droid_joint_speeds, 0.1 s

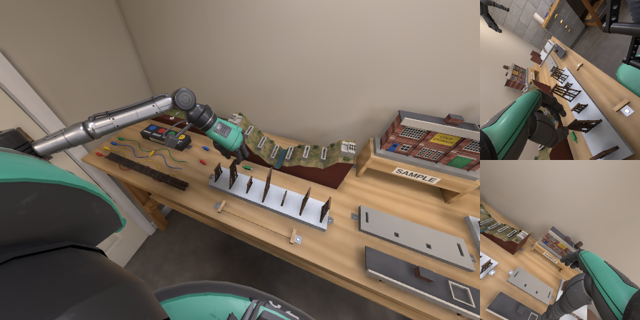R joints 5 98 24 127 -90 79 -139, 392 -306 1268, 0 0 -100, 100 0 0, 96, tips 15 -12 123, 21 106 124, 4 106 125, -13 107 122, -28 104 102. L joints 35 68 -40 113 97 -61 -66, 426 214 1031, 27 -1 -96, 1 100 -1, 18, tips 14 -30 125, 24 -63 125, 6 -63 125, -10 -40 66, -22 -39 60. Torso joints 379. Base. Head 24 46. Camera 82 33 1438, 62 28 -73, 41 -91 -1

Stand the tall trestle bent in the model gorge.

[0.00, 0.01, 0.00, 0.00, 0.00, -0.01, 0.00, 0.00, 0.000, 0.000, 0.000, 0.000, 0.000, 0.000, 0.000, 0.000, 0.000, 0.000, 0.000, 0.000, 0.000, 0.000, 0.000, -0.11, 0.00, -0.03, -0.05, -0.02, 0.10, -0.11, 0.82, 0.000, 0.000, 0.000, 0.000, 0.000, 0.000, 0.000, 0.000, 0.000, 0.000, 0.000, 0.000, 0.000, 0.000, 0.000, 0.000, 0.000, 0.000, 0.00, 0.00, 0.00]
